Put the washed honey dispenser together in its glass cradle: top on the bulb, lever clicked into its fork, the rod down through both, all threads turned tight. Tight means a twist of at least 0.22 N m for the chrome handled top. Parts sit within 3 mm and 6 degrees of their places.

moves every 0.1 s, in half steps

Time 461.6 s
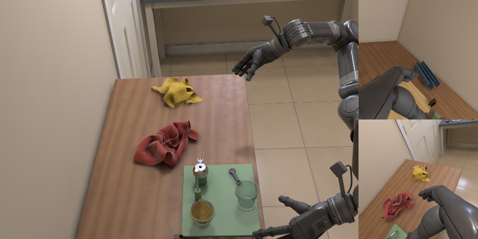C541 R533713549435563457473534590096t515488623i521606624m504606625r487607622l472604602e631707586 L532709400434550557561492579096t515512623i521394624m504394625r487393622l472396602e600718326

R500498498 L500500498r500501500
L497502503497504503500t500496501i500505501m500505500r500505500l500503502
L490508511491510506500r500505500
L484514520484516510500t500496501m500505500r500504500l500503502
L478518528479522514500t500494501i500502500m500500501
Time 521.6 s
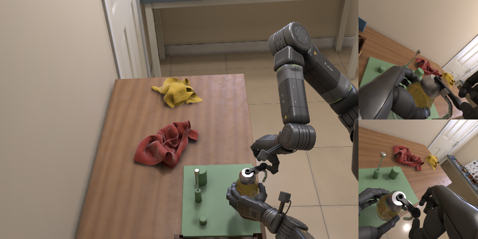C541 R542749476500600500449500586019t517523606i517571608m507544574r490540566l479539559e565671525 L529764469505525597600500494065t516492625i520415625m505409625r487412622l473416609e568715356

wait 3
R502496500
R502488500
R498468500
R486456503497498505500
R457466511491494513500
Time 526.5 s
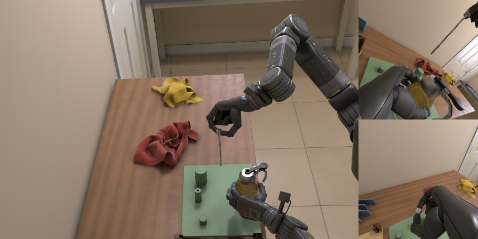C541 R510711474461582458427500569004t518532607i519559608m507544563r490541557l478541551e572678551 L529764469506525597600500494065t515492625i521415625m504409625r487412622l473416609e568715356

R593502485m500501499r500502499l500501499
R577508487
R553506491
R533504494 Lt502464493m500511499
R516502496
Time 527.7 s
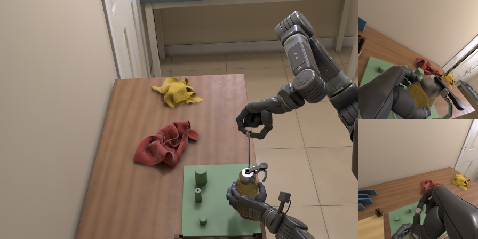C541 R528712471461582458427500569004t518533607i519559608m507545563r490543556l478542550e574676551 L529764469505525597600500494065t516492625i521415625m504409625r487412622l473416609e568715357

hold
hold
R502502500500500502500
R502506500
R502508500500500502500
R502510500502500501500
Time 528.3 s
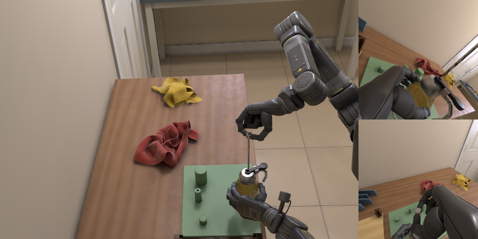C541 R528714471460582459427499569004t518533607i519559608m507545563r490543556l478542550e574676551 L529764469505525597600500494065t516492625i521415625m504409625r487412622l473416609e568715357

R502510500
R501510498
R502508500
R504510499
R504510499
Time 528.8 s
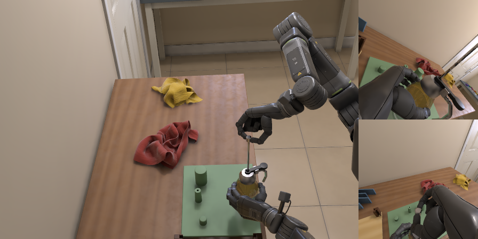C541 R528717471460582459427498569004t518533607i519559608m507545563r490543556l478542550e573677551 L529764469505525597600500494065t516492625i521415625m504409625r487412622l473416609e568715357

R502510500
R502506500
R502502500
hold
hold
R502522500500500502500
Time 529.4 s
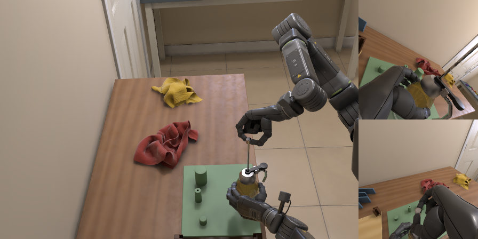C541 R528718471460582459427498569004t518533607i519559608m507545563r490543556l478542550e572678551 L529764469505525597600500494065t516492625i521415625m504409625r487412622l473416609e568715357

R502550500e487510497
R502576500e478518495
R502584500e471522491
R504584499e468522489
R504572499
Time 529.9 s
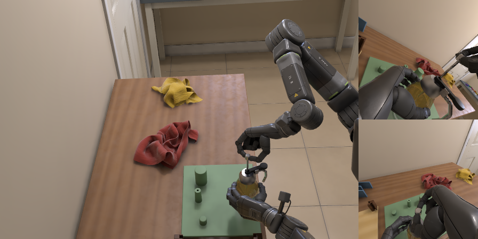C541 R528738471459582460427498569004t518533607i519559608m507545563r490543556l478542550e566682549 L529764469505526597600500494065t516492625i521415625m505409625r487412622l473416609e568715357

R504554499
R502538500
R502528500
R502520500
R502510500
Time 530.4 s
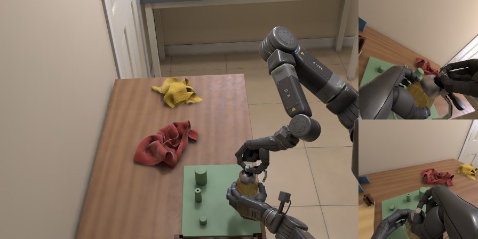C541 R528748471459582460427498569004t518533607i519559608m507545563r490543556l478542550e561686546 L529764469505525597600500494065t516492625i521415625m505409625r487412622l473416609e568715357

hold
hold
R502498500t500503498i501495497 L502496500t501481499i500511500m500506500r500502500
Rt499500500i500499500 Lt500501500i500501500m500501500r500501500
Rt500499500i500501500 Li500499500m500499500r500499500l500499500
R502494500t500498500i500502500 Lt500501500i500498500m500498500r500498500l500498500
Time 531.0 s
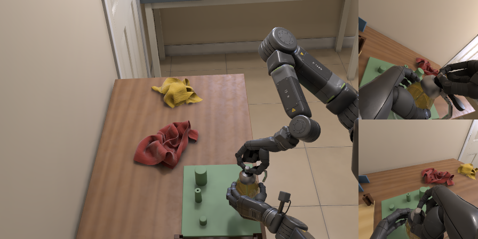C541 R528749471459582460427498569005t518532607i519560609m507545563r490543556l478542550e561687546 L529763469505525597600500494069t515495625i521414626m505407625r487411622l473415609e568715357

R507476502t500497500i500502499 Lt500501500i500498500m500497500r500497500l501499500
R509452510t500496501i500503500e528484522 L503496495t500502500i500497500m500497500r500497500l500498500
R510436531t499492501i499509499m500499504r500499504l500499503e547488548 L502490473t500509500i500492500m500492500r500492500l500493498
R509430551t498489500i498513500m500499506e560502569 L500482449t500508500m500495500r500494500l500493498
R506428566t499492499m500500507r500498507l501498506e568518582 L502460432t500505500m500498500r500497500l500494498
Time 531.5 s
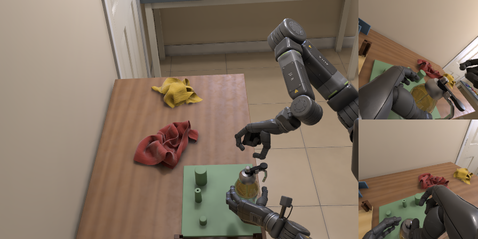C541 R529735479459582459427498568021t517521607i517572608m507544567r490542559l478541553e570685556 L529761462505525597600500495085t515503625i521405626m504400626r487403622l473407608e571715351

R503434571i499505500m500500506l500499503e559538580 L505438429m500502500l500496499
R502444565m500500505r500501503l501498503e543546564 L511422446t500499500m500504500l499497499
R503456553500500500500m499500504r500500502l501499503e532540548 L513422468l500498499
R501470537r500500502 L510440483
R501480520m500500501r500499502 L508464490l500498499
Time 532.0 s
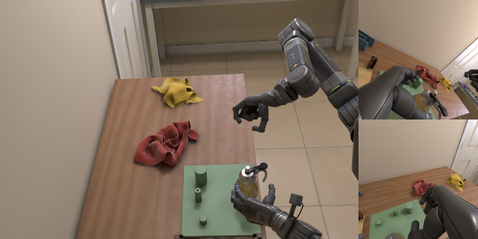C541 R529723494460582459427498568025t517519606i517574608m506544574r490541565l479539559e582694572 L531744451505526596600500495083t515502625i521405626m505404626r487404622l473406607e585705340

R502490508l500500501 L505482495
hold
hold
hold
hold
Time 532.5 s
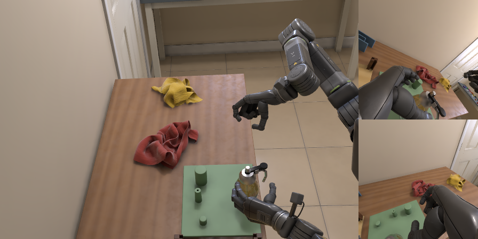C541 R529723494459582459427498568025t517519606i517574608m506544574r490540566l479539559e582695572 L531743451506525597600499494083t515502625i521405626m505404626r487404622l473405607e586703339

hold
hold
hold
hold
hold
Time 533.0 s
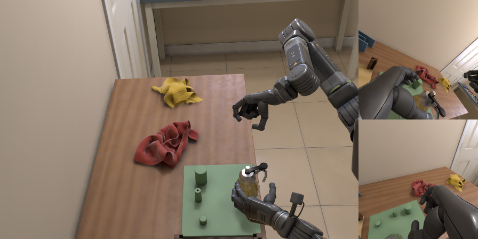C541 R529723494459582459427498568025t517519606i517574608m506544574r490540566l479539559e582695572 L531743451506525597600500494083t515502625i521405626m505404626r487404622l473405607e586703339

done
